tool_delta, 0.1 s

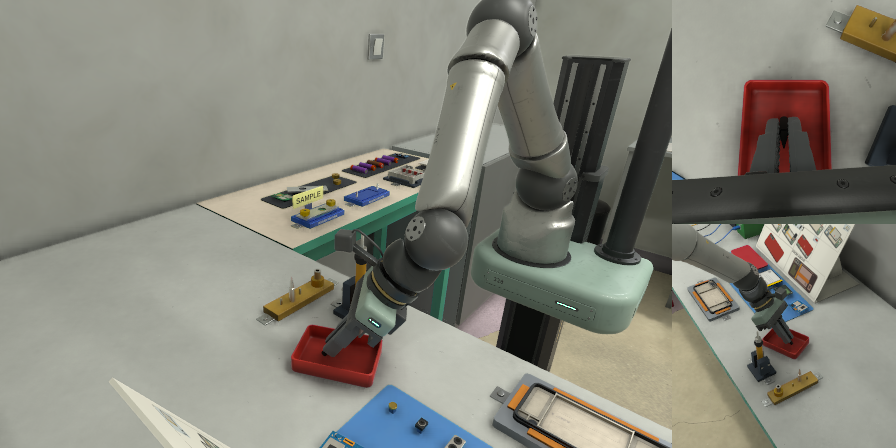R 6 423 515, -56 83 10, 18 0 98, 8. Camera 1255, 1 41 91, 100 -2 0

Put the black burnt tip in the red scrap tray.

R498499503500500500499
